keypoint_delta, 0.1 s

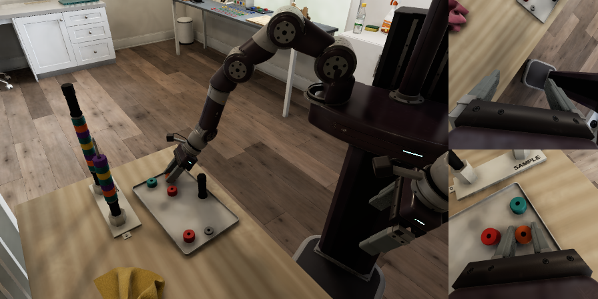R -204 736 828, -63 74 -23, -34 1 94, 34. L 277 436 358, -29 92 28, 47 -12 87, 94. Base. Camera 763, 0 60 80, 100 0 0

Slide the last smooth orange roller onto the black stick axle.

R500496500490500531512499468 L500500500 B500500500
